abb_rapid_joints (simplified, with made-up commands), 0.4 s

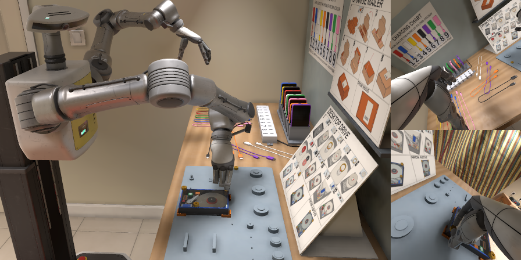R joints 102 32 -110 80 -85 94 -28, 600 -127 51, 0 -4 -100, 0 -100 4, 1, tips 17 36 123, 20 61 124, 7 47 78, -11 43 70. L joints 61 119 -35 137 100 -65 48, 451 419 335, 0 0 -100, -100 0 0, 104, tips 9 10 133, 25 -112 135, 6 -113 135, -11 -113 131. Torso joints 642. Base. Camera 605 -1132 662, -9 92 -38, 100 9 -2
T_ROB_R: MoveAbsJ [101.7,31.8,-110.4,79.8,-85.3,94.2,-27.9], v10, fine, tool0;
T_ROB_R: g_MoveTo 1.3;
T_ROB_R: Set_thumb [17.3,36.3,122.6];
T_ROB_R: Set_index [19.5,60.5,124.2];
T_ROB_R: Set_middle [6.7,47.1,78.4];
T_ROB_R: Set_ring [-10.8,43.4,69.5];
T_ROB_L: MoveAbsJ [60.8,119.4,-35.3,136.9,99.9,-65.1,47.5], v10, fine, tool0;
T_ROB_L: g_MoveTo 103.7;
T_ROB_L: Set_thumb [8.8,9.9,133.1];
T_ROB_L: Set_index [24.9,-112.5,134.8];
T_ROB_L: Set_middle [6.5,-112.6,135.3];
T_ROB_L: Set_ring [-11.4,-113.3,131.3];
Set_torso [642.1];
Set_base [0.0,0.0,0.0];

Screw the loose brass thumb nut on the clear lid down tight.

T_ROB_R: MoveAbsJ [92.9,29.5,-106.8,56.3,-60.6,106.1,5.2], v300, fine, tool0;
T_ROB_R: g_MoveTo 0.0;
T_ROB_R: Set_thumb [18.3,43.9,120.0];
T_ROB_R: Set_index [20.6,54.2,121.1];
T_ROB_R: Set_middle [6.7,47.1,73.4];
T_ROB_R: Set_ring [-10.8,43.4,65.7];
T_ROB_L: MoveAbsJ [60.8,119.3,-35.2,136.9,100.0,-65.1,47.5], v10, fine, tool0;
Set_base [0.0,0.1,0.0];
